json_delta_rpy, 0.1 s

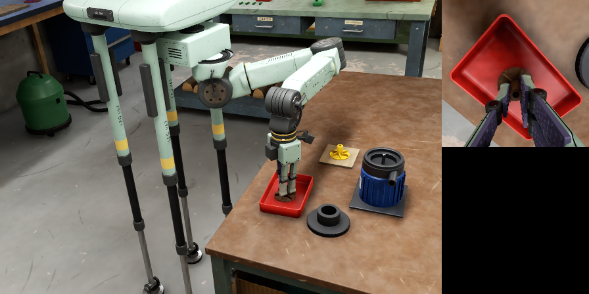R 580 -164 40, 1 0 -100, 88 -48 1, 14. Base. Camera 1107 -1028 752, -56 66 -50, 79 61 -8

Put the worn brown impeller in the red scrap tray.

{"arm": {"position": {"x": 0.0, "y": -0.2, "z": -0.6}, "grip": 0.00}}
